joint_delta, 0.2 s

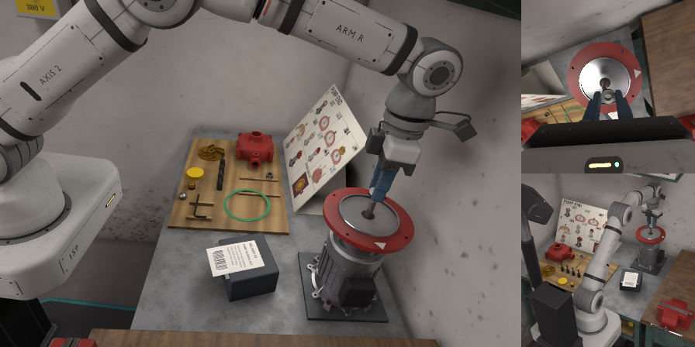R joints -4 43 63 0 73 11, 727 41 301, 0 -1 -100, -13 -99 1, 25. Torso joints 476. Base. Camera 507 -429 637, 1 82 -58, 99 7 11

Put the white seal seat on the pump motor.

R498509492505500501475
